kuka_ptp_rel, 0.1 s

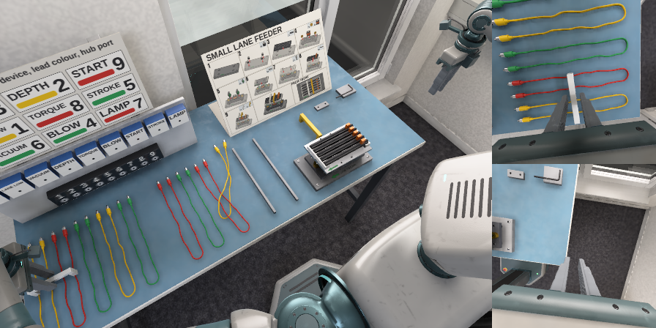R joints 118 89 -102 106 -85 106 19, 430 -596 1038, 0 0 -100, -1 -100 0, 22. L joints 86 74 -89 57 91 -87 -106, 534 770 901, 0 0 -100, -100 -1 0, 30. Torso joints 674. Base. Camera 96 315 1775, 47 -23 -85, -50 -87 -4

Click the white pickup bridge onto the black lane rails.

L: PTP_REL {A1 0.01, A2 -0.06, A3 0.00, A4 -0.13, A5 0.00, A6 -0.07, A7 -0.07}
L: GRIP(0.0)
